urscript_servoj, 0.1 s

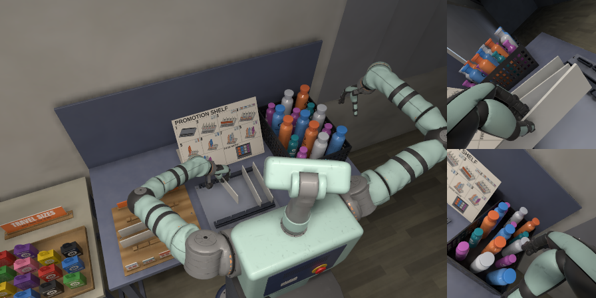R joints 55 109 -45 99 131 -87 42, 397 -483 436, -24 7 -97, 97 -8 -24, 81, tips 13 -10 103, 18 89 104, 3 90 105. L joints 68 41 -84 90 107 -38 -18, 442 20 143, -4 -7 -100, -20 98 -7, 0, tips 13 -32 105, 20 -44 105, 5 -44 105. Torso joints 372. Base. Camera -278 297 1348, 58 -22 -79, -37 -93 -1
servoj([0.9663, 1.8988, -0.7825, 1.7228, 2.2913, -1.5215, 0.7382]) # right
rq_move(0) # right
set_thumb([0.013, -0.010, 0.103]) # right
set_index([0.018, 0.089, 0.104]) # right
set_middle([0.003, 0.090, 0.105]) # right
servoj([1.1801, 0.7180, -1.4728, 1.5700, 1.8675, -0.6567, -0.3129]) # left
rq_move(255) # left
set_thumb([0.013, -0.032, 0.105]) # left
set_index([0.020, -0.044, 0.105]) # left
set_middle([0.005, -0.044, 0.105]) # left
set_torso([0.372])
set_base([0.000, 0.000, 0.0000])

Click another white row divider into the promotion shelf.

servoj([0.9664, 1.8996, -0.7823, 1.7243, 2.2920, -1.5210, 0.7390]) # right
servoj([1.1735, 0.5863, -1.4246, 1.4630, 1.9844, -0.7714, -0.4707]) # left
set_thumb([0.014, -0.040, 0.102]) # left
set_index([0.019, -0.041, 0.104]) # left
set_middle([0.005, -0.040, 0.103]) # left
set_base([0.000, 0.000, 0.0001])
